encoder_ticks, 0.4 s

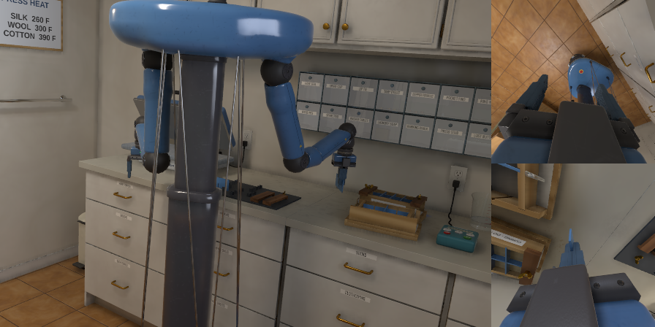R joints 41 18 97 1 -113 128, 432 -516 137, 4 -2 -100, -20 98 -3, 3. L joints 30 -14 127 0 -113 -15, 300 343 92, 0 0 -100, 26 -97 0, 94. Torso joints 824. Base. Camera -1530 -348 591, 97 13 -21, 15 -99 9
2512,2258,3155,2054,760,3502,3,2390,1886,3491,2049,766,1877,94,824,0,0,2048

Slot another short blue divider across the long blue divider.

2647,2306,3082,2050,764,3486,0,2390,1886,3491,2048,766,1877,94,824,0,0,2048
